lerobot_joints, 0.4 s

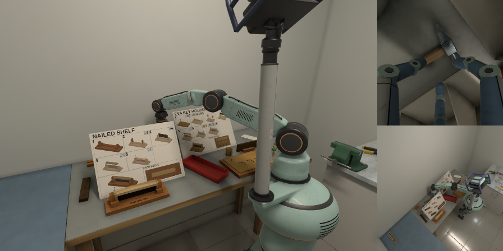R joints -33 62 42 -3 72 -164, 571 379 78, -1 0 -100, -95 -30 1, 54, tips 0 -35 147, 30 18 147, -30 17 147. Torso joints 306. Base. Camera -526 734 634, 84 -41 -35, -44 -90 0
{"j1.pos": -33.2, "j2.pos": 61.6, "j3.pos": 41.5, "j4.pos": -2.8, "j5.pos": 72.5, "j6.pos": -163.6, "grip.pos": 38, "thumb_x.pos": 0.0, "thumb_y.pos": -34.8, "thumb_z.pos": 146.8, "index_x.pos": 30.0, "index_y.pos": 17.5, "index_z.pos": 146.7, "middle_x.pos": -30.1, "middle_y.pos": 17.3, "middle_z.pos": 146.8, "t1.pos": 305.5, "forward.pos": 0.0, "left.pos": 0.0, "turn_left.pos": 0.0}

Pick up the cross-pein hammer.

{"j1.pos": -32.8, "j2.pos": 60.8, "j3.pos": 43.9, "j4.pos": -2.8, "j5.pos": 70.7, "j6.pos": -163.8, "grip.pos": 38, "thumb_x.pos": 0.0, "thumb_y.pos": -34.6, "thumb_z.pos": 146.9, "index_x.pos": 30.5, "index_y.pos": 17.3, "index_z.pos": 147.2, "middle_x.pos": -30.5, "middle_y.pos": 17.4, "middle_z.pos": 146.9, "t1.pos": 305.5, "forward.pos": 0.1, "left.pos": 0.1, "turn_left.pos": 0.0}
